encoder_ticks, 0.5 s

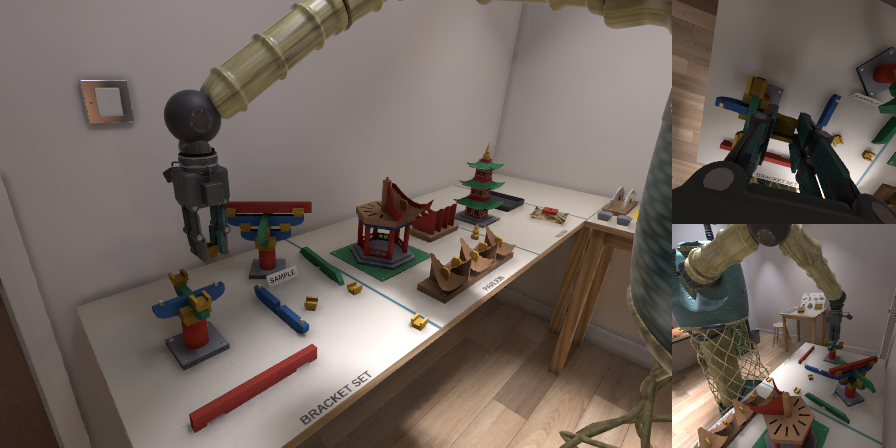R joints 104 28 49 94 102 56 80, 780 -124 197, 0 -1 -100, -38 -92 0, 27. Torso joints 814. Camera 329 357 502, 35 -86 -38, -92 -38 3
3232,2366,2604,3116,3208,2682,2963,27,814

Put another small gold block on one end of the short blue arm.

3217,2351,2592,3128,3192,2661,3026,23,814
